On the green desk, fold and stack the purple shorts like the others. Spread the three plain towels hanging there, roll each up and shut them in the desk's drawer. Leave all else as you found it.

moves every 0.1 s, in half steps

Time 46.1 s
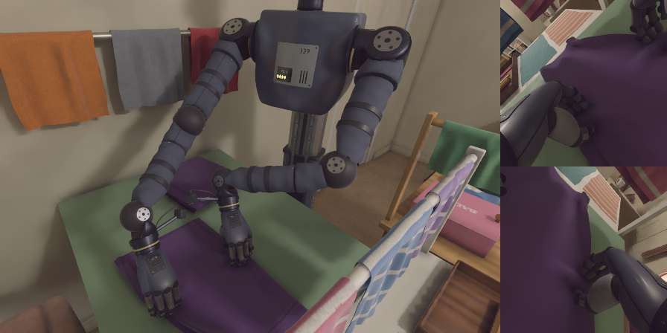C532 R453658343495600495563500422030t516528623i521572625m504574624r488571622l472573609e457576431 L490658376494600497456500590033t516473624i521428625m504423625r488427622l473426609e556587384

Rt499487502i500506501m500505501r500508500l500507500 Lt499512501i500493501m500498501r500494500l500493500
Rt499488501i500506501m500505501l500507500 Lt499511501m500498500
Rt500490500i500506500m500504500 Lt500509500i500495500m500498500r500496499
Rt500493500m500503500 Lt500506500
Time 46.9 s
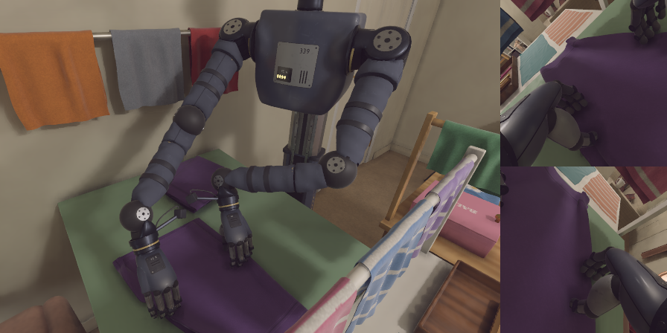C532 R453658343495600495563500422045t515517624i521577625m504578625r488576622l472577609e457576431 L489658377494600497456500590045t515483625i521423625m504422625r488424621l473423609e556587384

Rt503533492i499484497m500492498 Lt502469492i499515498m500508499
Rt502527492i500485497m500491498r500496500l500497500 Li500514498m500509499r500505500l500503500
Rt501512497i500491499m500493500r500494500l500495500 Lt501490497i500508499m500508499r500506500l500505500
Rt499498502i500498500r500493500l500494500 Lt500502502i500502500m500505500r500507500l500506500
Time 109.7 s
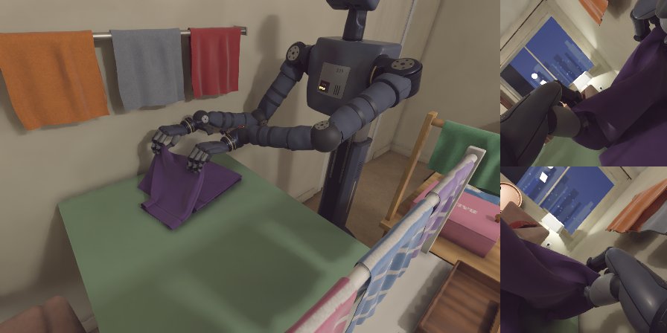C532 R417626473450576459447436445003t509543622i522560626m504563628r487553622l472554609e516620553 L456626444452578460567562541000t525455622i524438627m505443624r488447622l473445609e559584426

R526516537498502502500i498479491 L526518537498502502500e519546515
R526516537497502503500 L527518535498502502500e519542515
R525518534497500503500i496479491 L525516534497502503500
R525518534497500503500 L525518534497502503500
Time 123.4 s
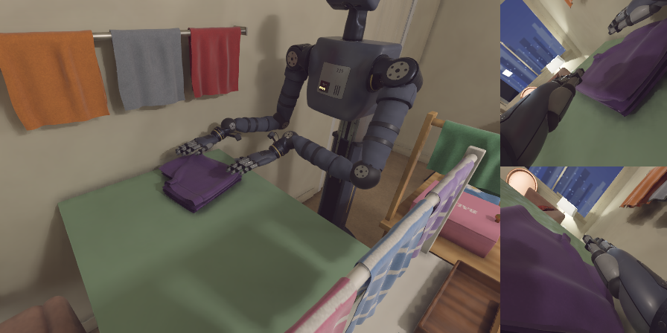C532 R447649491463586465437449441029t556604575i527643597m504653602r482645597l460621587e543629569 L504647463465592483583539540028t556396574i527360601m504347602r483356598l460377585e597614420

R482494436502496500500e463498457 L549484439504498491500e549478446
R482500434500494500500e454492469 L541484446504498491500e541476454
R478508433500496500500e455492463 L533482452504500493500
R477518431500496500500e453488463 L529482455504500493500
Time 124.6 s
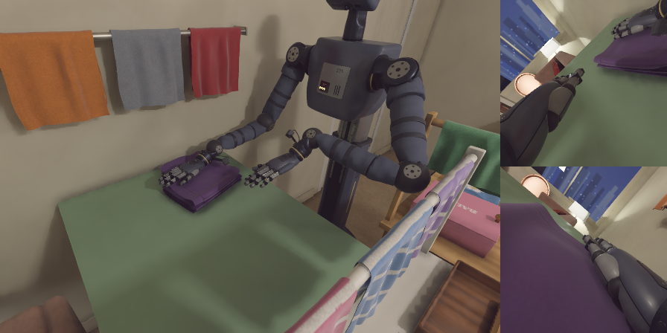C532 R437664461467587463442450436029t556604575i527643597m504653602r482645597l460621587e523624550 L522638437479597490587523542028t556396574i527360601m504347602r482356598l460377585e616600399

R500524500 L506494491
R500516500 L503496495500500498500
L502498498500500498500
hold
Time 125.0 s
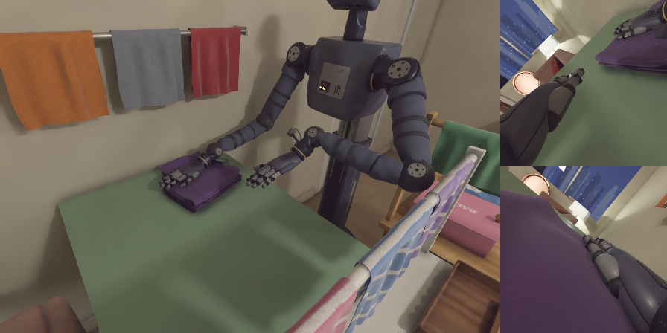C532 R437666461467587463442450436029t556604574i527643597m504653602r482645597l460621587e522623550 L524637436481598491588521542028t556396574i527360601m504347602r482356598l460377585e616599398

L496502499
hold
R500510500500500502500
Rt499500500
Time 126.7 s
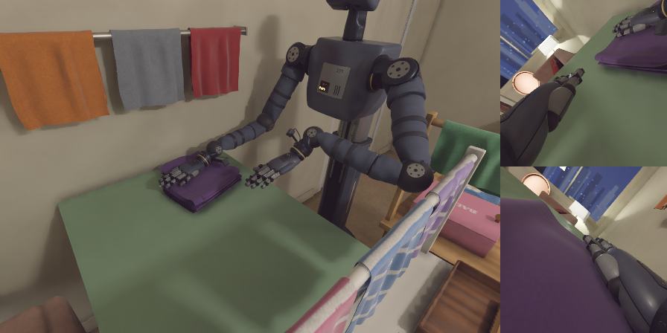C532 R437663461467587463442450436029t556604574i527643597m504653602r482645597l461620589e523624550 L523637436481598491588521543028t556396574i527360601m504347602r482356598l460377585e616599398

R502444498t501500500l500500499
R507446497500504498500t501500500
R513450495503506497500t499500500l499504496e515504489
R527456492505508495500e513504497
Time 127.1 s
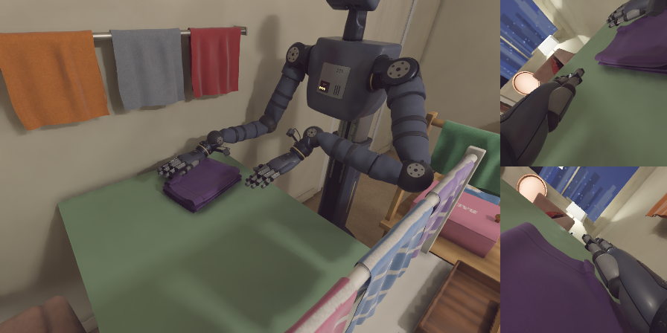C532 R439651460467587464440451437030t557604574i527643597m504653602r482645597l461619590e526625548 L523637436481598491588521543028t556396574i527360601m504347602r482356598l460377585e616599398

R537456490505510495500t499500500e515506499
R549458484503510497500e516506500
R559458483503508497500l500500499e516506502
R568462481505508497500e511504505
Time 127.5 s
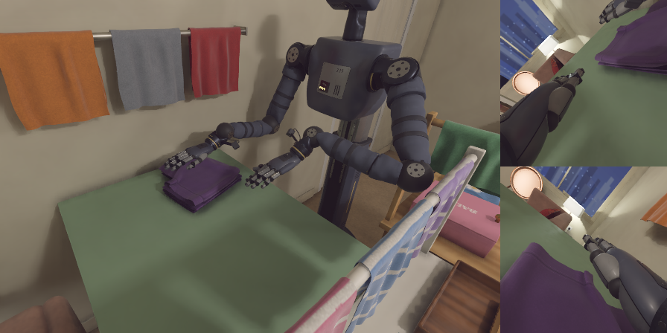C532 R449641457467589469434455440030t556604574i527643597m504653602r482645597l460621587e530626548 L523637436481598491588521543028t556396574i527360601m504347602r482356598l460377585e616599398

R570466479505508497500e503502507
R546480488503506497500l500500499e499500504
R515494495l500503496e498500502
hold
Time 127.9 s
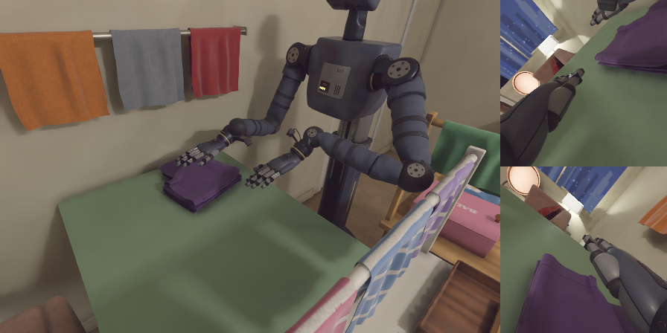C532 R460637455467591473430458442030t556604574i527643597m504653602r482645597l461619590e530627549 L523637436481598491588521543028t556396574i527360601m504347602r482356598l460377585e616599398

hold
Rl499503496
Le509520514
Le521544535
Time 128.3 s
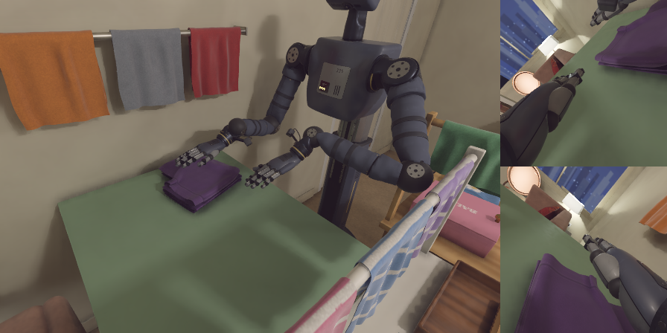C532 R459637455468591473430458442030t556604574i527643597m504653602r482645597l461620588e530627549 L523637436481598491588521543028t556396574i527360601m504347602r482356598l460377585e617601400

Le526554549
L500500502e526556557
hold
L502498500
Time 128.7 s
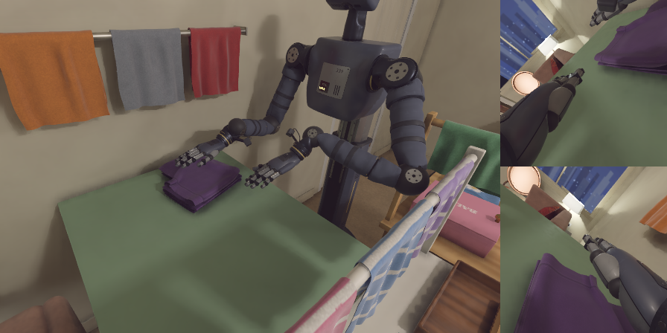C532 R459637455468591473430458442030t556604574i527643597m504653602r482645597l461621588e530626549 L523637436481598491588521542028t556396574i527360601m504347602r482356598l460377585e619606404

hold
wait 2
L500500500
B500500491
B500500475
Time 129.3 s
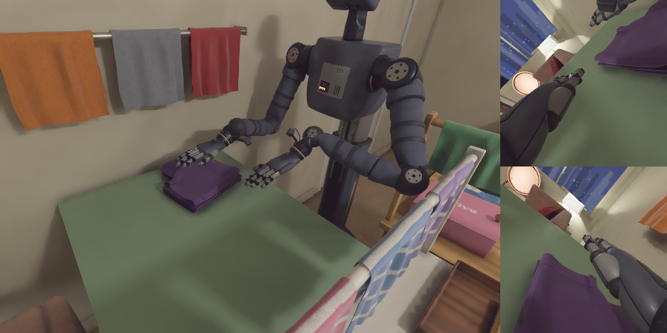C532 R459637456467591473430458443030t556604574i527643597m504653602r482645597l461621588e530626550 L522637437481598491588521542028t556396574i527360601m504347602r482356598l460377585e618606404

R500500502 L498500502 B500500458
B500500448
R499500506 B500500446
B500500454
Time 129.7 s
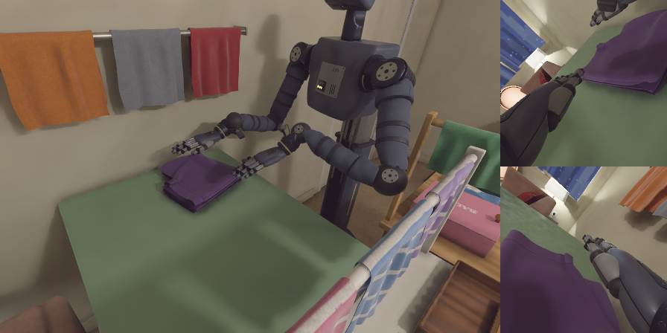C532 R451637478464591478422458453030t556604574i527643597m504653602r482645597l461621588e535626561 L511637450480598494594521529028t556396574i527360601m504347602r482356598l460377585e601606403

B500500469
R501500496
R501500494 L503500497
hold
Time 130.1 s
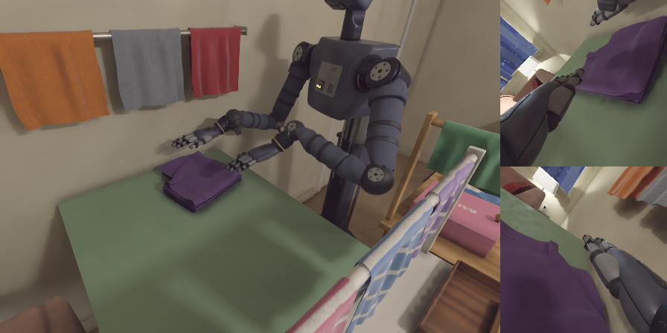C532 R449637487463591480420458458030t556604574i527643597m504653602r482645597l461621588e538627564 L507637455480598495595521523028t556396574i527360601m504347602r482356598l460377585e595606403

hold
hold
L495498503502500502500
L471486510508506512500
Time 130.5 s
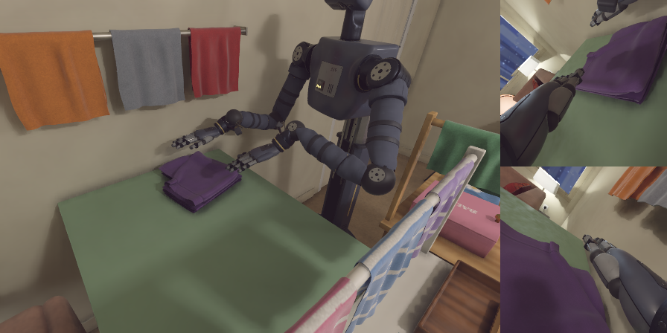C532 R449637486463591480420458458030t556604574i527643597m504653602r482645597l461621588e538627564 L507637455479598495595522523028t556396574i527360601m504347602r482356598l460377585e595606403

L447472519513510524500
L437462523516510528500
L440460521516512528500
L443458516516512530500
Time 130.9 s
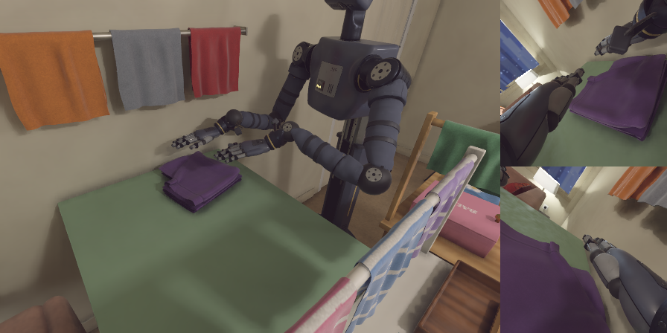C532 R449637486463591480420458458030t556604574i527643597m504653602r482645597l460621588e538627564 L494629460461592508591537519028t556396574i527360601m504347602r482356598l460377585e593607405

L448458513516510530500
L453456508514510530500
L455454506512510529500e493500503
L460454503512510529500
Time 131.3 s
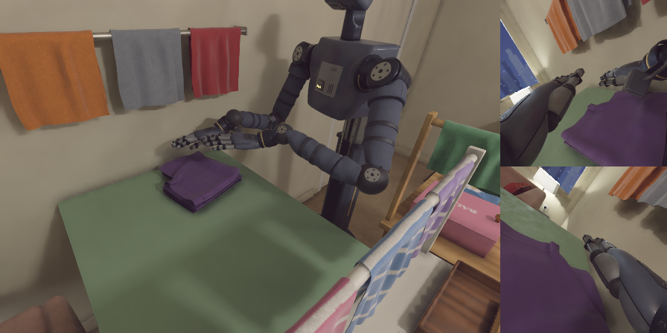C532 R449637486463591480420458458030t556604574i527643597m504653602r482645597l460621588e538627564 L482618463443579521582555517028t556396574i527360601m504347602r482356598l460377585e591607406

L463454500512510529500
L468454497510508529500
L472456496510508529500
L477456493508508528500
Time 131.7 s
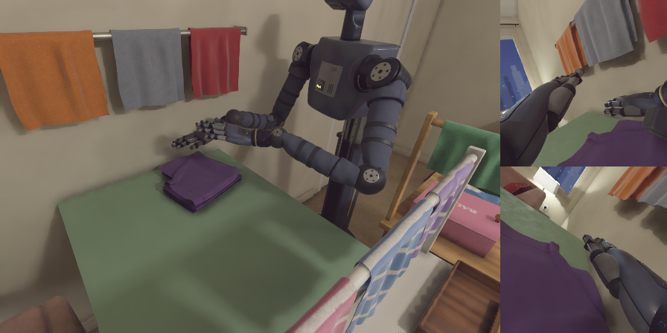C532 R449637486463591480420458458030t556604574i527643597m504653602r482645597l460621587e538627564 L474608463429563532569570516028t556396574i527360601m504347602r482356598l460377585e591609408

L482456490508506528500
L486458489507506530500
Rl500500499 L489462485506506528500
L493464484504506528500
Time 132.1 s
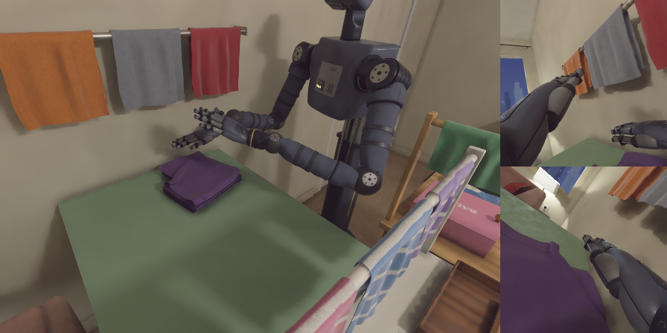C532 R449637486463591480420458458030t556604574i527643597m504653602r482645597l461621588e538627564 L470597460419544538553583517028t556396574i527360601m504347602r482356598l460377585e593615415

L498466483506506528500
Rl499503496 L501470480504506528500
L504472481502506527500
L509476479502504527500
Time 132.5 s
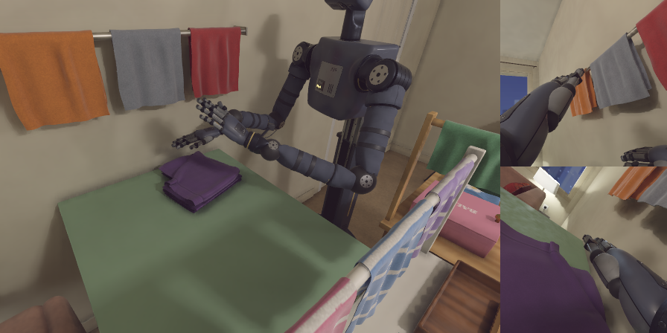C532 R449637486463591480420458458030t556604574i527643597m504653602r482645597l461620589e538627564 L470590456414525543535592517028t556396574i527360601m504347602r482356598l460377585e594621425

L511480478504504528500
L516482477502504525500
L519484478500504525500e499514541
L521490478500504525500e497512538
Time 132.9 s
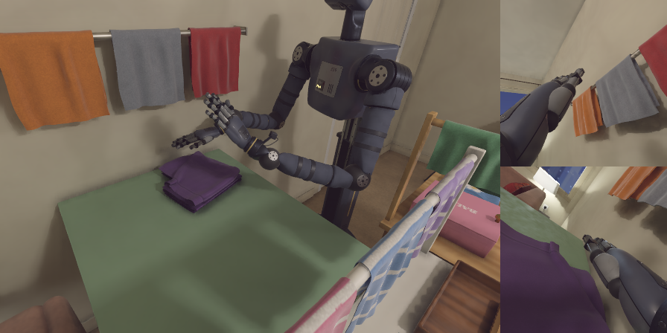C532 R449637486463591480420458458030t556604574i527643597m504653602r482645597l460621588e538626564 L473585451412507546517597517028t556396574i527360601m504347602r482356598l460377585e595625435

L525494479500504525500e500508529
L530496478500502525500e502506519
L532500478499502524500e505504507
L533504481499504524500e505500495
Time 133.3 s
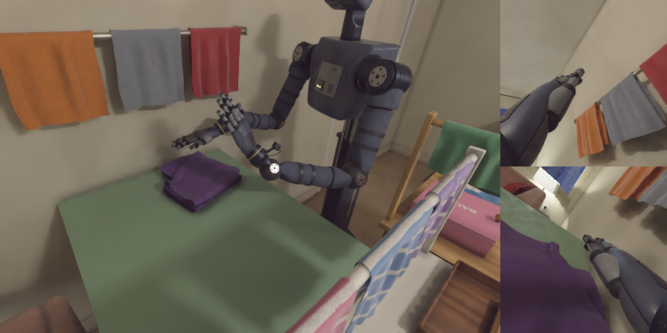C532 R449637486463591480420458458030t556604574i527643597m504653602r482645597l460621588e538626564 L480584446413491548498599516028t556396574i527360601m504347602r482356598l460377585e595627439

L535508481499504522500e509498488
L537510482497502522500e512498484
L541514483497502522500e512500492
L542518485497502522500e510502500
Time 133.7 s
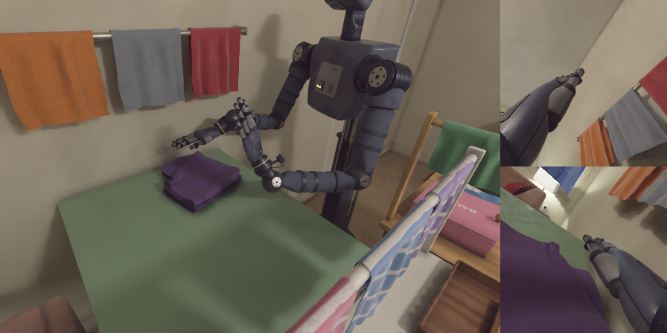C532 R449637486463591480420458458030t556604574i527643597m504653602r482645597l460621588e538626564 L489585442417476550481597515028t556396574i527360601m504347602r482356598l460377585e598627437

L542520489497502520500
L526512494497502512500
hold
Rl500502497
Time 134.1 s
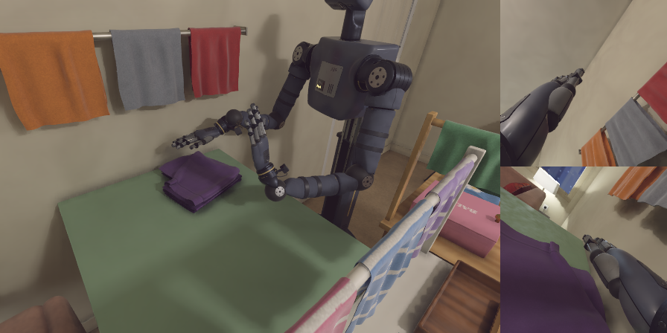C532 R449637486463591480420458458030t556604574i527643597m504653602r482645597l460621588e538627564 L495588441420469551472595513028t556396574i527360601m504347602r482356598l460377585e599627437

hold
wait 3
L500498500
hold
hold
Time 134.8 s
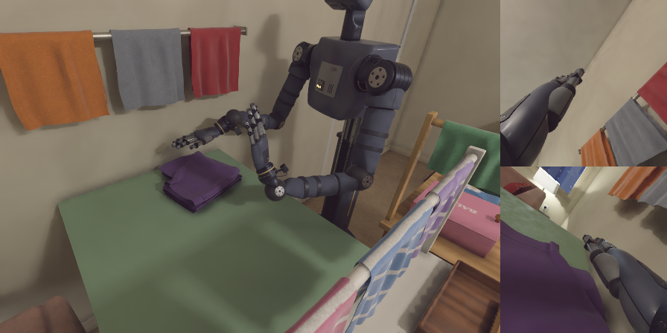C532 R449637486463591480420458458030t556604574i527643597m504653602r482645597l461621588e538627564 L494588441420469551472595513028t556396574i527360601m504347602r482356598l460377585e599627437

hold
Lt503502501i500498497
Lt519519511i498507506m500506506r500502502
Lt521548530i496519516m500519515r502510510l502502504
Lt499575544i496528519m499532519r503521517l505507509
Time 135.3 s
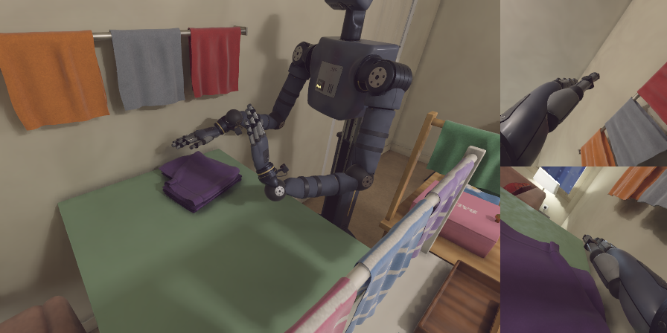C532 R449637486463591480420458458030t556604574i527643597m504653602r482645597l461621588e538627564 L494588441420469551472595513044t576426594i524374613m504360614r484362604l461378587e599627437

Lt456589539i497520512m499532515r504526518l509514514
Lt445570520i498516507m500523508l509515513
Lt459541503i499508503m500515503r502517507l506510508
Lt483519497l503505504
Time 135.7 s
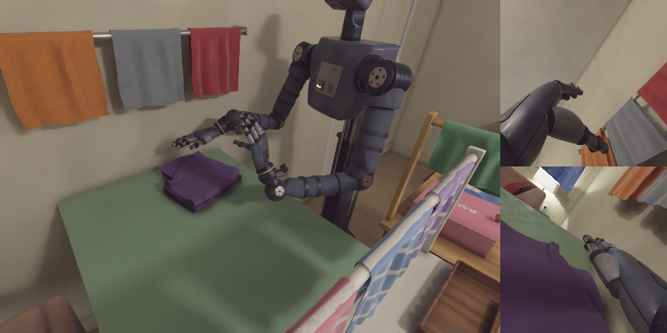C532 R449637486463591480420458458030t556604574i527643597m504653602r482645597l461621588e538627564 L494588441420469551472595513096t523508624i521394624m504391625r487389620l471394601e599627437

Lt494508498i500501501
Lt494503499
hold
hold
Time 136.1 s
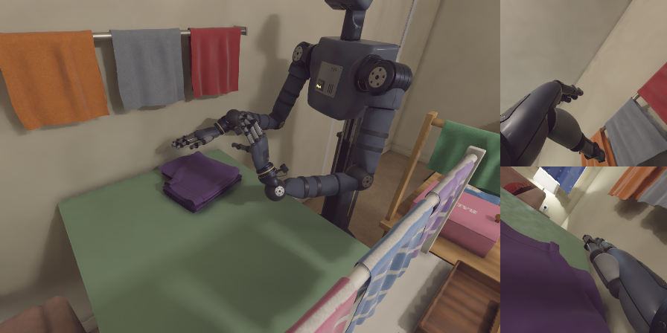C532 R449637486463591480420458458030t556604574i527643597m504653602r482645597l461621588e538627564 L494588441420469551472595514096t516512623i521394624m504393625r487393621l472395602e599627437

R507496487501492506500e493496515
R519492470500480516500e488494524 Lt499500500
R526488459501472523500
R528486457500472525500
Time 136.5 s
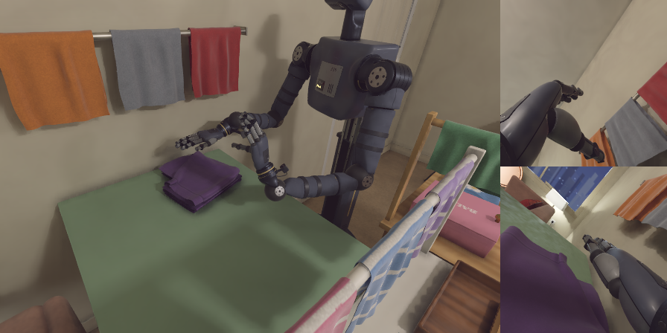C532 R453634479455585474434449446030t556604574i527643597m504653602r482645597l461621588e536626568 L494588441420469551472595513096t515513623i521394624m504393625r487393621l472395602e599627437

R530484458499474524500
R532484460499474524500
R533482462498474526500
R535480465496476526500
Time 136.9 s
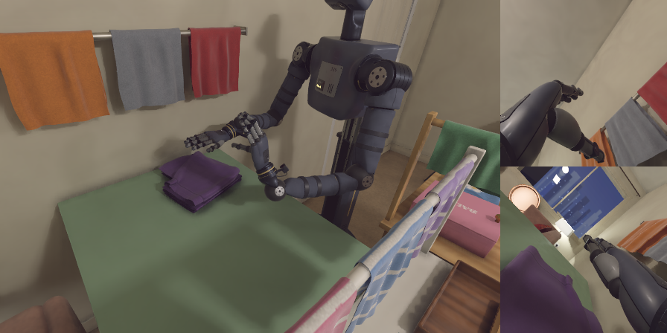C532 R460630470445575464457437435030t556604574i527643597m504653602r482645597l461621588e536625571 L494588441420469551472595514096t515512623i521394624m504393625r487393621l472395602e599627437

R536480467494480525500
R538480468494480525500
R540478470494482527500
R539476474494484527500
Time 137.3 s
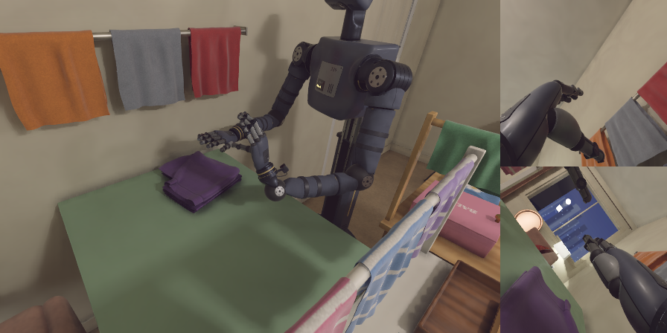C532 R468625462436561452481428434030t556604574i527643597m504653602r482645597l461621587e538626572 L494588441420469551472595514096t515512623i521394624m504393625r487393621l472395602e599627437

R538474476492484527500
R538474478492486527500
R539474480490488526500
R540472485490490526500
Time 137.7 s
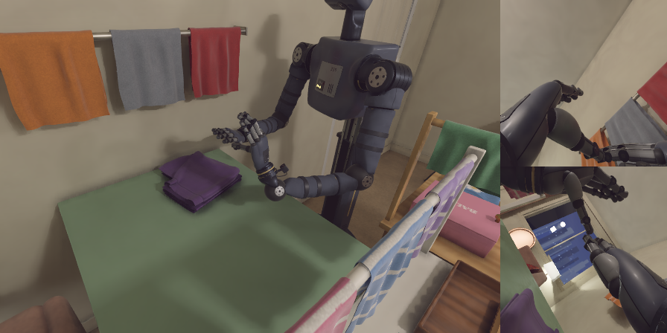C532 R477618457431543442503422438030t556604574i527643597m504653602r482645597l461621587e543628571 L494588441420469551472595514096t515512623i521394624m504393625r487393621l472395602e599627437

R540472489488492526500l500500499
R541470491486492526500
R541470493488494526500l500500499
R538468496486496526500l499503496
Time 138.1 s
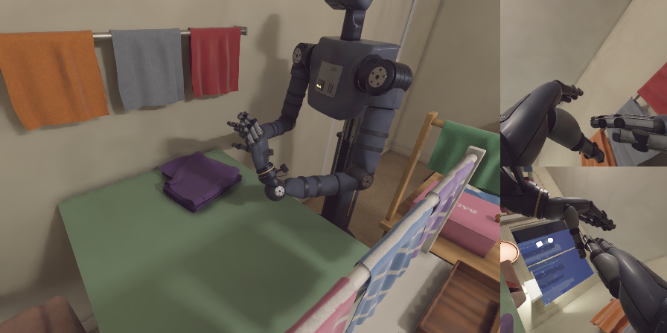C532 R485610455427523435522419446030t556604574i527643597m504653602r482645597l461619590e553630568 L494588441420469551472595514096t515512623i521394624m504393625r487393621l472395602e599627437

R537470498484498523500
R538470503484500523500
R538470505484502523500
R535470508485504521500
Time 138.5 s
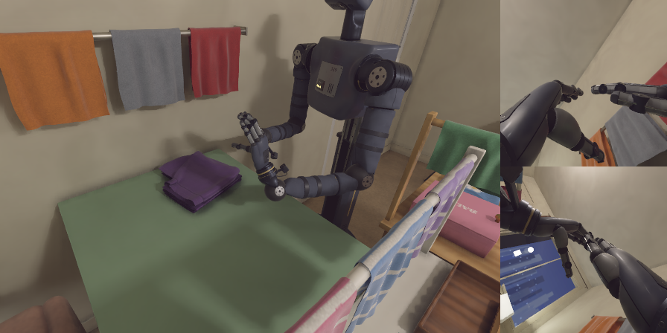C532 R494603456425502434537418456030t556604574i527643597m504653602r482645597l461621588e564631563 L494588441420469551472595514096t515512623i521394624m504393625r487393621l472395602e599627437

R534470512483504521500
R533470516481506520500e542498487
R533470518481508518500e534498493
R532472522482510516500e531498497
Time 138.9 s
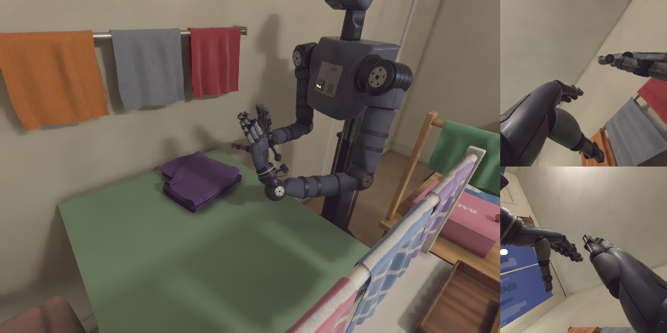C532 R501595460423482439547419465030t556604574i527643597m504653602r482645597l461621588e574631561 L494588441420469551472595514096t515512623i521394624m504393625r487393621l472395602e599627437

R532474524482512516500e531498499
R529474527482512516500e527496498
R526476529480514514500e527496500
R525478532481514512500e524496501
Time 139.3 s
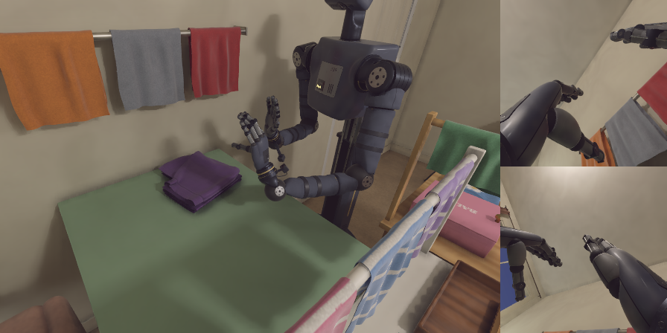C532 R508589466420465451553420471030t556604574i527643597m504653602r482645597l461621588e580630561 L494588441420469551472595514096t515512623i521394624m504393625r487393621l472395602e599627437

R525480534481516510500e524496503
R523480536481518510500e524494503
R522484538482520508500e524494503
R521486542480520506500e521494505
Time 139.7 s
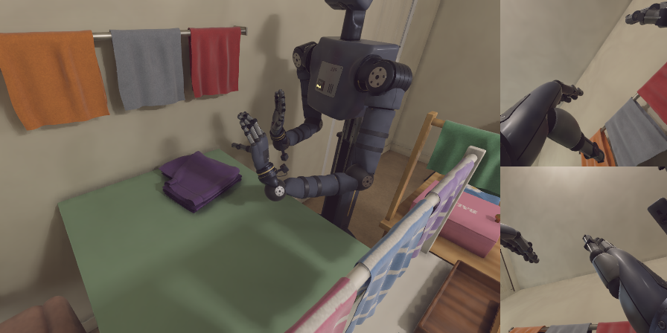C532 R513585476417454468554420475030t556604574i527643597m504653602r482645597l460621588e586629562 L494588441420469551472595513096t515512623i521394624m504393625r487393621l472395602e599627437

R521488544480522506500e521496507
R518490545483522504500e519496506
R516494545483524502500e521494507
R516496547482524500500e519494506
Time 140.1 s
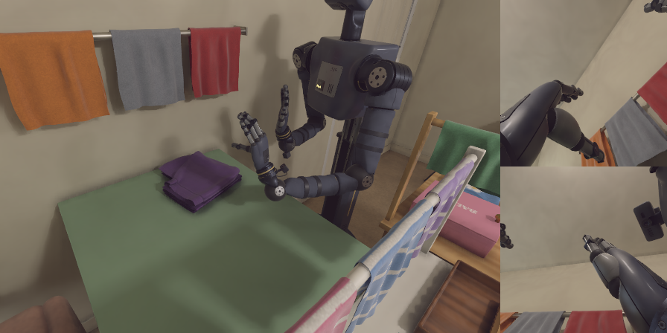C532 R517583487415449490552418477030t556604574i527643597m504653602r482645597l460621588e590628564 L494587441420469551472595514096t515512623i521394624m504393625r487393621l472395602e599627437

R517500549482524498500e516494510
R517502549484526496500e509496514
R516504549485528494500e504498517
R515508551483528492500e502498517
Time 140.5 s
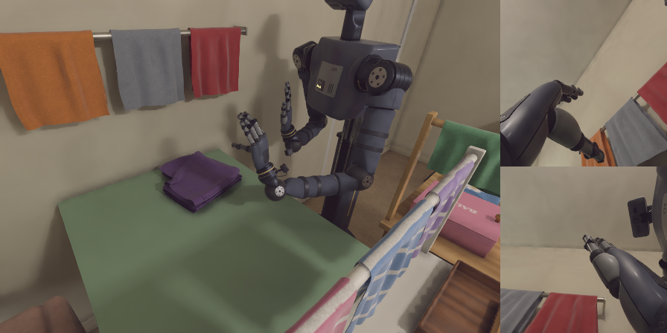C532 R520584499413452514544413478030t556604574i527643597m504653602r482645597l460621588e593627567 L494588441420469551472595513096t515512623i521394624m504393625r487393621l472395602e599627437

R515512553485528493500e502498517
R517514551486528491500e502498519
R517514551486528489500e500500516
R517518551487528487500e500500516
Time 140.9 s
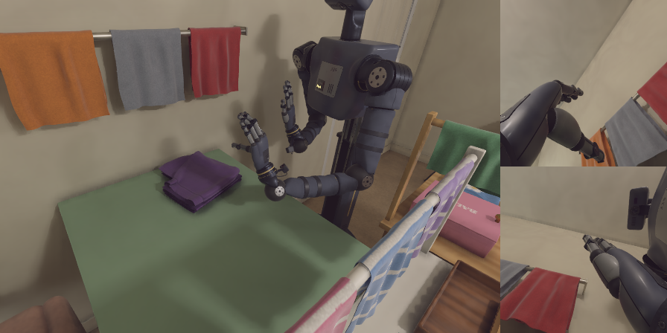C532 R524587511415462537532408479030t556604574i527643597m504653602r482645597l460621588e593627571 L494588441420469551472595514096t515512623i521394624m504393625r487393621l472395602e599627437

R512514538490522490500e499498512
R505506515497510495500e499498504
hold
hold
hold
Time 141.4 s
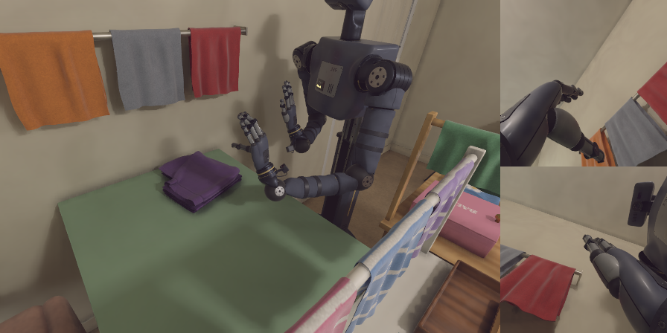C532 R525589515417466543528406480030t556604574i527643597m504653602r482645597l460621587e593627573 L494588441420469551472595514096t515512623i521394624m504393625r487393621l472395602e599627437

hold
Rl500500499
Rt512491506i498494506m500497503r500499501
Rt522465522i497486514m500486512r501493507l501500499
Rt511435540i495472523m500475518r503483515l503497504
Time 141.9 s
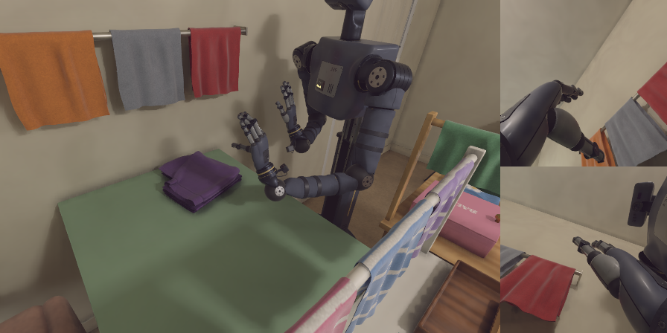C532 R525589515417466543528406480041t573583588i525634607m504644610r483641602l461619590e593627573 L494588441420469551472595514096t515512623i521394624m504393625r487393621l472395602e599627437

Rt475414544i496471520m500463518r504476518l507491509
Rt445419528m500468511r504472516l509489510
Rt450451511i499488505r503479510l507492507
Rt473473498m500492501r501488505l504495504
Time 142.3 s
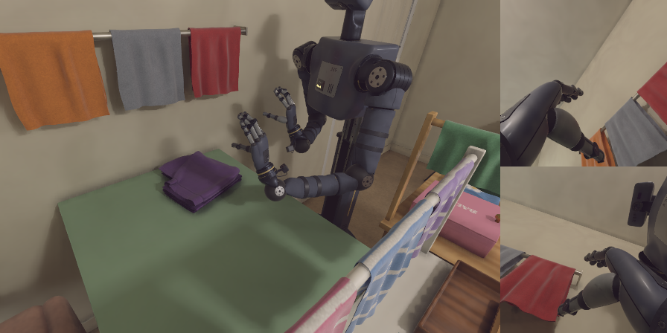C532 R525589515417466543528406480096t524496625i521607624m504608625r487610621l471608600e593627573 L494588441420469551472595514096t515512623i521394624m504393625r487393621l472395602e599627437

Rt492488497l502496503
Rt493494498r500498500
hold
B500500494
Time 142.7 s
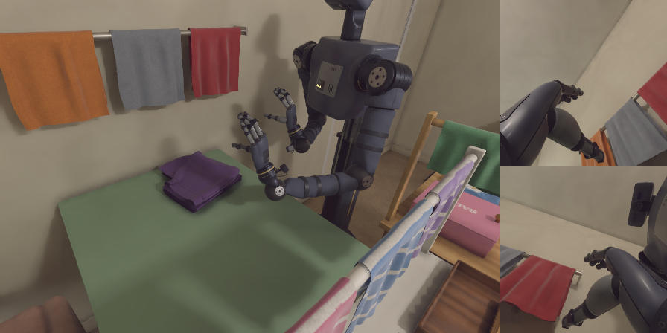C532 R525589515417466543528406480096t516488623i521606624m504606625r487607622l472604602e593627573 L494588441420469551472595514096t515512623i521394624m504393625r487393621l472395602e599627437

B500500480
L500500502 B500500462
B500500448
R499500504 L499500506 B500500442
